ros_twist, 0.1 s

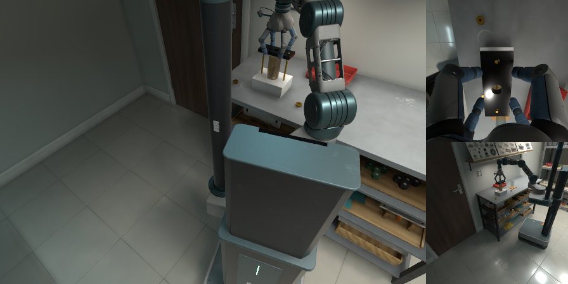R 602 138 1059, 0 0 -100, 49 -87 0, 81, tips 0 -50 157, 50 0 157, 0 50 157, -50 0 157. Base. Camera -452 12 1564, 63 28 -73, 36 -93 -5

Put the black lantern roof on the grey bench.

twist: {linear: {x: 0.007, y: -0.004, z: 0.106}, angular: {x: 0.00, y: 0.00, z: 0.00}}
gripper: {position: 0.066}
thumb: {thumb_x: 0.000, thumb_y: 0.000, thumb_z: 0.000}
index: {index_x: 0.000, index_y: 0.000, index_z: 0.000}
middle: {middle_x: 0.000, middle_y: 0.000, middle_z: 0.000}
ring: {ring_x: 0.000, ring_y: 0.000, ring_z: 0.000}
cmd_vel: {linear: {x: 0.000, y: 0.000}, angular: {z: 0.00}}
